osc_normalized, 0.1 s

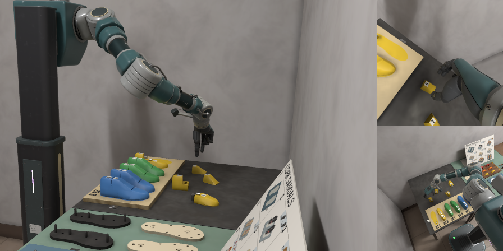R 224 -503 91, 0 2 -100, 100 3 0, 53, tips 15 13 124, 23 81 125, 6 82 126, -10 41 66, -22 39 60. Base. Camera -1208 -785 511, 95 22 -21, 23 -97 4

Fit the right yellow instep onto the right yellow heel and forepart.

[0.001, -0.004, -0.024, 0.000, 0.000, 0.000, -0.10, 0.000, 0.000, 0.000, 0.000, 0.000, 0.000, 0.000, 0.000, 0.000, 0.000, 0.000, 0.000, 0.000, 0.000, 0.000, 0.000, 0.000, 0.000]
